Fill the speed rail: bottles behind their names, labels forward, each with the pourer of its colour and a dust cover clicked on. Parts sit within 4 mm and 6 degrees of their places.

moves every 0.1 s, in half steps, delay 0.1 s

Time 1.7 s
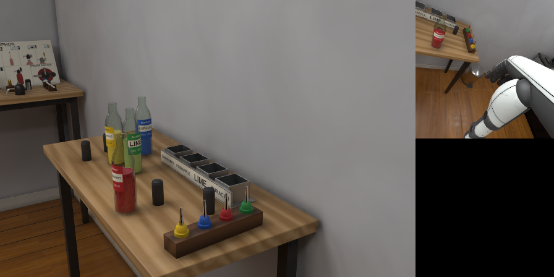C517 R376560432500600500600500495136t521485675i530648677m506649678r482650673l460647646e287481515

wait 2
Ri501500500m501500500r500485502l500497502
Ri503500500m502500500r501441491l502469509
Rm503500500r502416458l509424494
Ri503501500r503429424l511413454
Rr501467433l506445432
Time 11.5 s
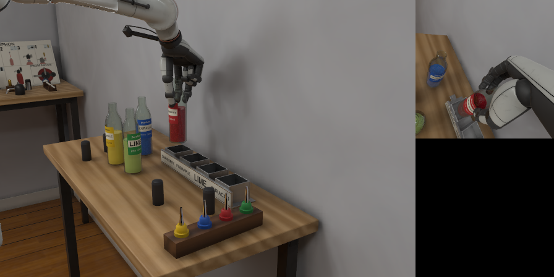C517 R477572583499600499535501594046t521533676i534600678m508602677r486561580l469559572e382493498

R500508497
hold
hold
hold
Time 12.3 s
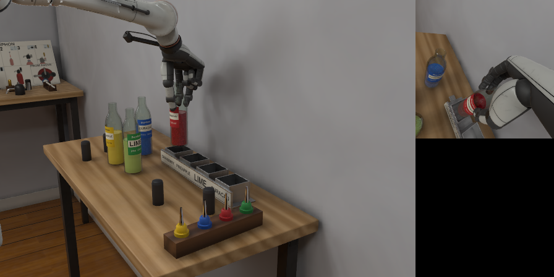C517 R477573583500600500536500593046t521533676i534600678m508602677r486561580l469559572e382492498

R496500499500502500500
R493508501500504500500
R494516500
R496520499i498479494m500485495
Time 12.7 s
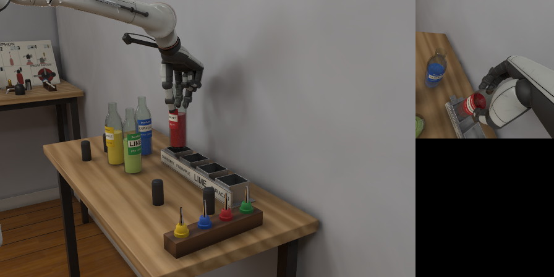C517 R476575583500600500538500593046t521533676i534600678m508602678r486561580l469559572e382492498

R499528496
R499534499
R499534499
R499532499
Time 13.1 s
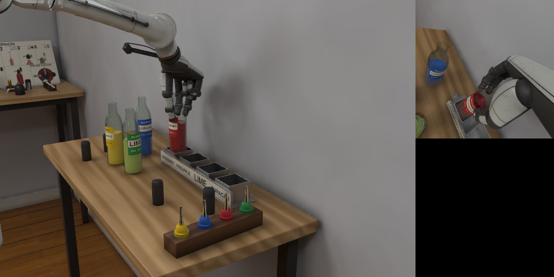C517 R476584583500600500538500593046t521533676i534600678m509602677r486561580l469559572e383493499

R500524497
R499516496
R497510497
R499508499
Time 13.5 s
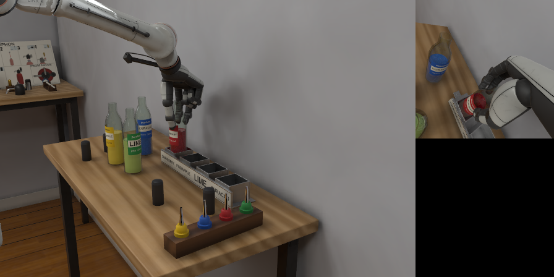C517 R476589583500600500538500593046t521533676i534600678m509602677r486561580l469559572e384494499

R499504499
R499502499
hold
hold
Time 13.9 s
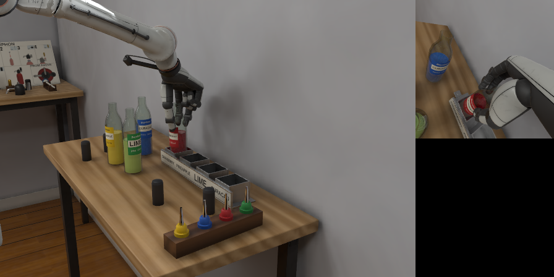C517 R476590583500600500538500593046t521533676i534600678m509602677r486561580l469559572e384494499

hold
R500502497t502517497i498489498m500493498
Rt500501500i500500501m500499500
R499500496t500499500i500501500m500501500
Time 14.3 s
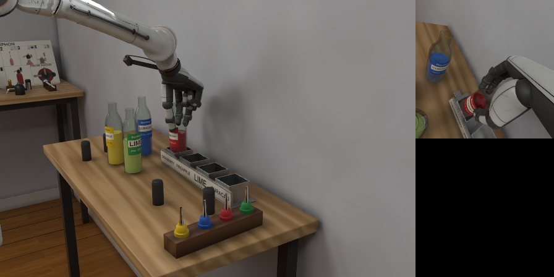C517 R476590583500600500538500593048t521532677i534600679m509602678r486561580l469559572e384494500

Rt500499500i500501500m500501500
R497502497t500498500i500502499m500502500
Rt500498500i500502500m500502500
Rt500491500i500509500m500509500r500497504l501498504
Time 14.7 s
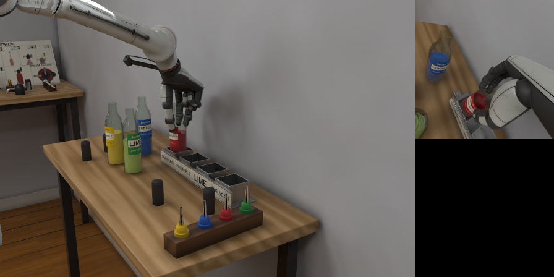C517 R476590583500600500538500593053t521530677i534603678m509605678r486561580l469559572e384494499

R499494499t500487500i499513500m500514500r500496505l500498504
R499476499t501485500i499514500m500514500r500497509l501497508
R499452499t501491500m500507500r500500506
R499428499r500500504l501500505
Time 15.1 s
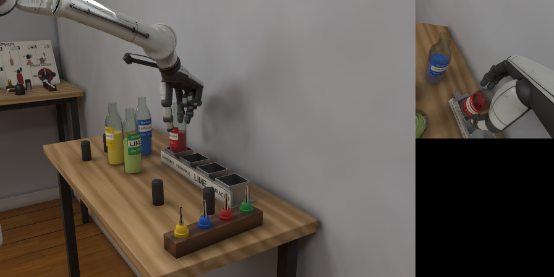C517 R476585583500600500538500593082t521515677i534618678m509620678r486558588l469556580e383493499

R496416499t500499500r500500503l500500502
R472416500500496500500r500500503l500500503
R443426502500490500500r500500503
R415448505500488500500r500500503
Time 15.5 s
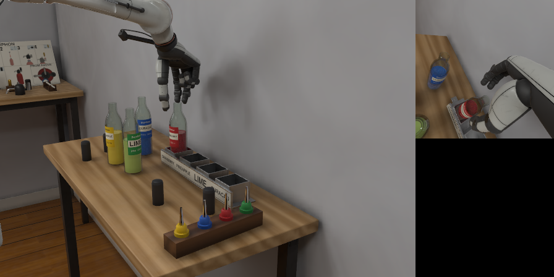C517 R470568583501600500535499594084t521514677i534619678m509620678r486558592l469556583e376489496

R397470506499486501500l501500501
R388482506499484501500
R391482506499484501500
R397484506500486503500
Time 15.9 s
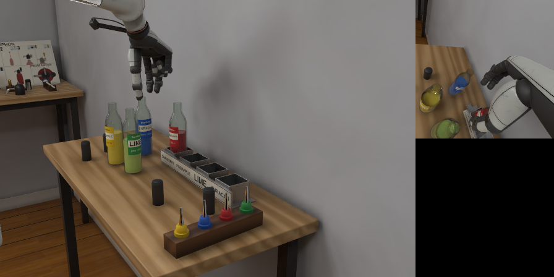C517 R447563585501600500524500597084t521514677i534619678m509620678r486558594l470556584e362484490

R404486505500488503500
R414490504500490503500
R425494504500490503500
R448510501
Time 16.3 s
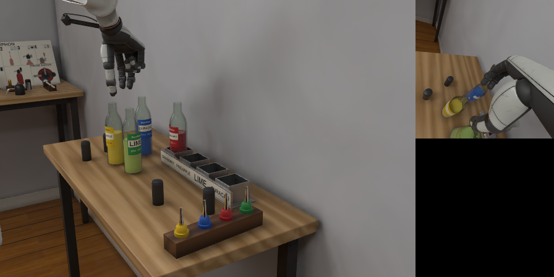C517 R428561586501600500516499599084t521514677i534619678m509620678r486558594l470556584e352481483

R472526500500496503500
R489522500
R496508499
hold
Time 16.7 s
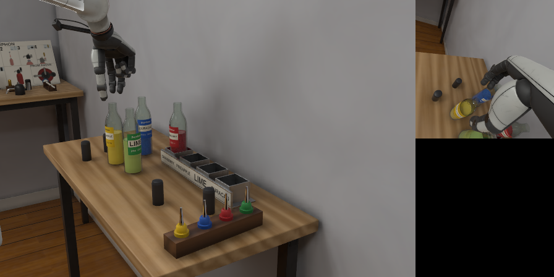C517 R424565587500600500515500599084t521514677i534619678m509620678r486558594l470556584e351481483

hold
R501516499t500502500i500499500m500498500
R503536500t500505500i500496500m500495500
R501552499
R501560496t500505500i500496500m500495500
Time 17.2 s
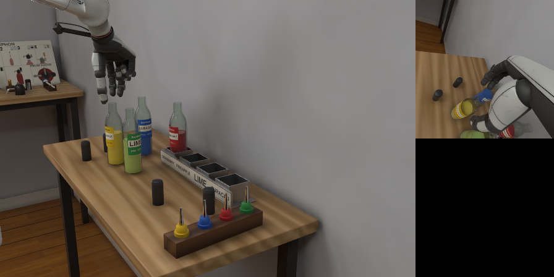C517 R425568587500600500515500599081t521516677i533618678m509618678r486558594l470556584e352481484

R500562497t500504500i500495500m500495500
R500560497t500504500i500495500m500495500
R499552499t500504500i500495500m500495500
R500544497t500504500i500494500m500495500
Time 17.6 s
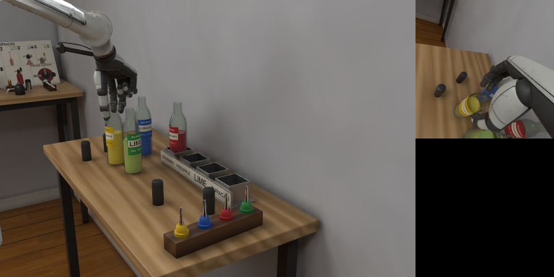C517 R425583587500600500515500599068t522522677i533611678m509610678r486558594l470556584e356482487

R499532499t500504500i500494500m500495500
R500518497t500504500i500494500m500495500
R497510497t500504500i500494500m500495500
R500506497t500504500i500498500m500495500
